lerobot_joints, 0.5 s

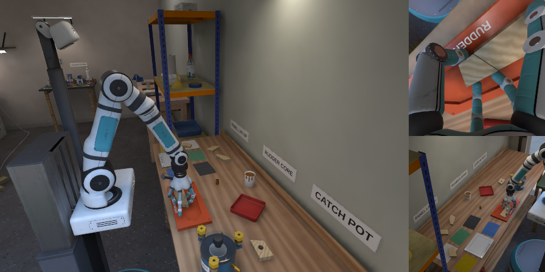R joints -16 14 140 1 25 12, 391 100 34, 2 2 -100, 100 6 2, 54, tips 0 -35 147, 97 -31 141, 21 28 147, -20 29 147, -98 -32 141. Torso joints 669. Base. Camera 309 -810 780, 20 89 -40, 98 -22 -1
{"j1.pos": -16.3, "j2.pos": 13.7, "j3.pos": 139.6, "j4.pos": 1.3, "j5.pos": 25.3, "j6.pos": 11.7, "grip.pos": 34, "thumb_x.pos": 0.0, "thumb_y.pos": -35.2, "thumb_z.pos": 146.9, "index_x.pos": 97.4, "index_y.pos": -31.4, "index_z.pos": 141.0, "middle_x.pos": 20.7, "middle_y.pos": 28.4, "middle_z.pos": 147.4, "ring_x.pos": -20.1, "ring_y.pos": 28.7, "ring_z.pos": 147.4, "little_x.pos": -97.7, "little_y.pos": -31.6, "little_z.pos": 140.6, "t1.pos": 668.9, "forward.pos": 0.0, "left.pos": 0.0, "turn_left.pos": 0.0}

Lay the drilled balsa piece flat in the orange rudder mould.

{"j1.pos": -7.8, "j2.pos": 8.9, "j3.pos": 136.8, "j4.pos": 0.6, "j5.pos": 30.9, "j6.pos": 20.3, "grip.pos": 51, "thumb_x.pos": 0.0, "thumb_y.pos": -49.0, "thumb_z.pos": 146.4, "index_x.pos": 109.9, "index_y.pos": -35.8, "index_z.pos": 131.0, "middle_x.pos": 28.5, "middle_y.pos": 39.7, "middle_z.pos": 146.8, "ring_x.pos": -28.4, "ring_y.pos": 39.3, "ring_z.pos": 146.8, "little_x.pos": -110.3, "little_y.pos": -36.0, "little_z.pos": 130.7, "t1.pos": 668.9, "forward.pos": -0.1, "left.pos": 0.2, "turn_left.pos": 0.0}
